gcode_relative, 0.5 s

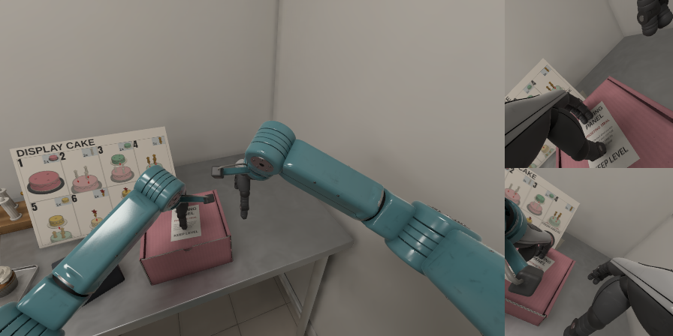R 556 -53 1061, -2 14 -99, 100 -1 -2, 92, tips 15 -6 124, 21 100 125, 4 100 125. L 599 104 977, 3 0 -100, -99 -15 -3, 47, tips 15 -16 124, 21 -78 125, 4 -78 125. Base. Head -9 35. Camera 135 -14 1444, 81 -13 -57, -15 -99 0

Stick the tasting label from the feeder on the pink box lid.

T1 G91 G1 X0.0 Y0.0 Z0.0 A0.0 B0.0 C0.0 S91.8
T2 G91 G1 X0.9 Y-0.6 Z5.0
